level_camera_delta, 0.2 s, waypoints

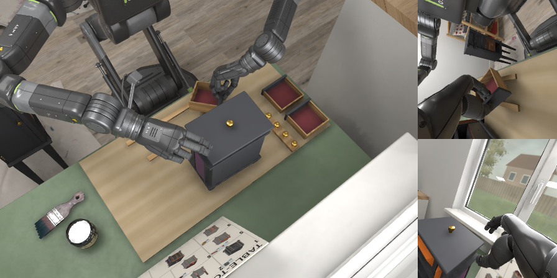R -26 799 362, 61 79 2, 71 -53 -47, 60, tips 15 9 125, 24 84 125, 7 84 126, -10 40 66, -22 39 59. L 52 1017 637, -16 86 -48, 96 4 -26, 2, tips 15 -39 124, 22 -56 125, 8 -56 126, -9 -40 58, -20 -38 54. Base. Camera 1887, 1 90 43, 100 -1 0

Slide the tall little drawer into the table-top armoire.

R500499501500500500501t500500500i500500500m500500500r500500500l500500500 L476497494494476507498t504470486i499514494m497515492r500500500l501500501 B500500500
